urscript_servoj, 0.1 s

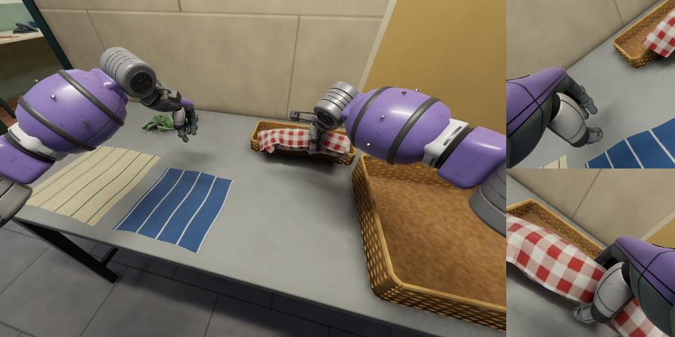R joints 113 16 -88 65 48 -61 59, 714 -37 109, 10 -1 -100, 100 0 10, 51, tips 17 12 124, 21 79 125, 4 76 126, -13 76 122. L joints 85 56 -39 96 56 -78 27, 599 321 158, 0 0 -100, -100 0 0, 22, tips 15 -28 124, 21 -65 126, 4 -65 125, -12 -66 122. Torso joints 385. Base. Head 14 43. Camera 181 21 470, 71 18 -68, 25 -97 0
servoj([1.9697, 0.2753, -1.5432, 1.1318, 0.8399, -1.0728, 1.0357]) # right
rq_move(120) # right
set_thumb([0.017, 0.012, 0.124]) # right
set_index([0.021, 0.079, 0.125]) # right
set_middle([0.004, 0.076, 0.126]) # right
set_ring([-0.013, 0.076, 0.122]) # right
servoj([1.4771, 0.9794, -0.6859, 1.6811, 0.9697, -1.3655, 0.4717]) # left
rq_move(195) # left
set_thumb([0.015, -0.028, 0.124]) # left
set_index([0.021, -0.065, 0.126]) # left
set_middle([0.004, -0.065, 0.125]) # left
set_ring([-0.012, -0.066, 0.122]) # left
set_torso([0.385])
set_base([0.000, 0.000, 0.0000])
set_head([0.2513, 0.7515])

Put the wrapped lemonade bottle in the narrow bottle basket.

servoj([1.9721, 0.2777, -1.5414, 1.1365, 0.8415, -1.0759, 1.0360]) # right
rq_move(159) # right
set_thumb([0.020, 0.062, 0.107]) # right
set_index([0.020, 0.050, 0.118]) # right
set_middle([0.004, 0.060, 0.121]) # right
set_ring([-0.012, 0.069, 0.120]) # right
servoj([1.4761, 0.9808, -0.6855, 1.6831, 0.9701, -1.3655, 0.4726]) # left
set_thumb([0.015, -0.027, 0.124]) # left
set_middle([0.004, -0.066, 0.126]) # left
set_ring([-0.012, -0.065, 0.121]) # left
set_base([0.006, 0.000, 0.0000])
